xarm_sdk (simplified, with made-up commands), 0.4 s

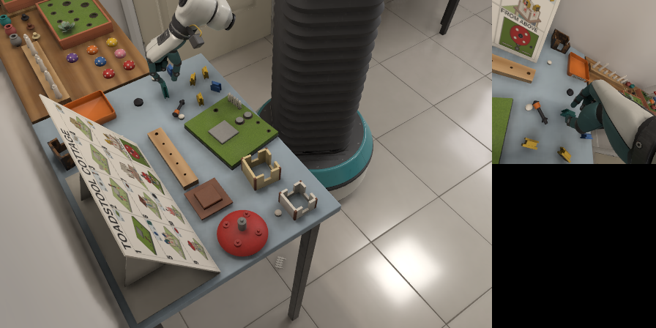R 352 -493 878, -1 0 -100, 18 -98 0, 10, tips 15 29 125, 15 64 126, 6 44 74, -10 40 66, -21 39 60. Base. Camera 1252 -310 1684, -60 1 -80, 5 100 -2
arm.set_servo_cartesian([351.7, -492.7, 877.9, -179.9, 0.4, 10.2])
arm.set_gripper_position(86)
arm.move_thumb(15.0, 29.2, 124.7)
arm.move_index(15.0, 64.2, 125.5)
arm.move_middle(6.3, 43.7, 74.4)
arm.move_ring(-9.9, 40.2, 66.1)
arm.move_little(-21.5, 39.2, 59.9)
base.move(0.0, 0.0, 0.0)

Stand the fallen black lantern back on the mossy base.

arm.set_servo_cartesian([351.0, -492.6, 878.0, -179.8, 0.1, 10.2])
arm.set_gripper_position(87)
arm.move_thumb(15.2, 29.2, 124.3)
arm.move_index(14.7, 64.6, 125.7)
arm.move_middle(6.4, 43.7, 73.5)
arm.move_ring(-10.0, 40.4, 65.8)
arm.move_little(-21.1, 39.5, 59.4)
base.move(32.0, 21.5, -3.0)
